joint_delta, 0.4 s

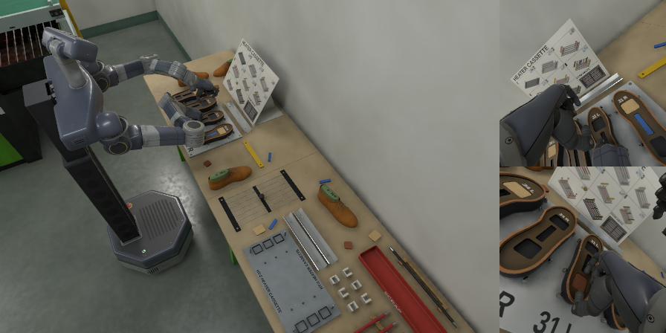R joints 7 76 -101 96 38 -83 96, 454 50 886, -1 0 -100, 100 1 -1, 24, tips 16 19 107, 17 73 108, 6 43 69, -10 41 61, -22 40 55. L joints 16 77 -70 92 42 -95 63, 545 23 1033, 0 0 -100, -100 0 0, 27, tips 16 -17 107, 16 -76 107, 6 -43 74, -10 -40 66, -22 -39 59. Torso joints 587. Base. Camera 164 -1225 2129, 27 55 -79, 89 -46 -2

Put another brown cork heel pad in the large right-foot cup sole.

R526515516530515486485499t500501500i500501500m500500505r500500503l500500503 L500500500500500500500501t499500500i500500500m500500500r500500500l500500499 B500500500
